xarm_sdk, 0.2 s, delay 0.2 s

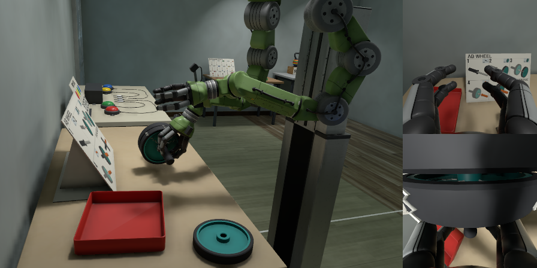R 496 -43 100, 53 0 -85, -83 -20 -52, 23, tips 19 -19 146, 18 20 147, -18 20 146, -18 -20 146. L 552 82 330, 97 -11 -21, -11 -99 1, 52, tips 18 34 146, 18 -34 147, -18 -34 147, -18 34 147. Base. Camera 737 1020 536, -32 -90 -31, -95 31 7
right.set_servo_cartesian([496.4, -43.1, 100.5, -148.2, -6.0, -79.9])
right.set_gripper_position(155)
right.move_thumb(18.6, -19.0, 145.9)
right.move_index(18.4, 19.9, 146.6)
right.move_middle(-18.4, 20.1, 145.8)
right.move_ring(-18.4, -19.6, 145.5)
left.set_servo_cartesian([552.4, 82.3, 330.0, 178.6, -78.1, -5.1])
left.set_gripper_position(350)
left.move_thumb(18.4, 34.1, 146.4)
left.move_index(18.4, -33.8, 146.6)
left.move_middle(-18.4, -33.7, 146.6)
left.move_ring(-18.4, 33.7, 146.6)
base.move(0.0, 0.0, 0.0)

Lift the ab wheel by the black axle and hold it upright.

right.set_servo_cartesian([515.4, -63.9, 91.5, -143.6, -21.7, -72.5])
right.set_gripper_position(53)
right.move_thumb(18.4, 13.1, 128.1)
right.move_index(18.4, -24.5, 118.4)
right.move_middle(-18.4, -23.8, 118.0)
right.move_ring(-18.4, 24.1, 118.9)
left.set_servo_cartesian([551.9, 82.3, 330.2, 178.4, -78.2, -4.9])
left.set_gripper_position(352)
left.move_thumb(18.4, 34.3, 146.5)
left.move_index(18.4, -34.0, 146.7)
left.move_middle(-18.4, -34.0, 146.7)
left.move_ring(-18.4, 34.0, 146.7)
base.move(0.1, -0.2, 0.0)
